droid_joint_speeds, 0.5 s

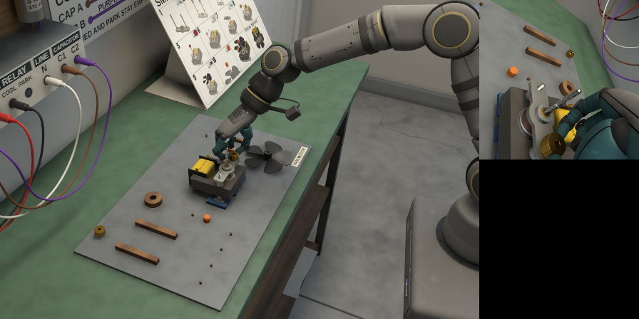R joints 42 34 31 93 23 39 -74, 551 -56 932, 0 0 -100, 77 64 0, 6, tips 11 25 91, 16 52 92, 5 36 59. Torso joints 531. Base. Camera 339 749 1608, 18 -75 -63, -96 -26 3

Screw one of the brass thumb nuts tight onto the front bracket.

[0.00, 0.00, 0.00, 0.00, 0.00, 0.00, 0.00, 0.85, 0.002, -0.019, 0.006, -0.004, 0.022, 0.006, 0.000, 0.000, 0.000, 0.000, 0.000, 0.000, 0.000]
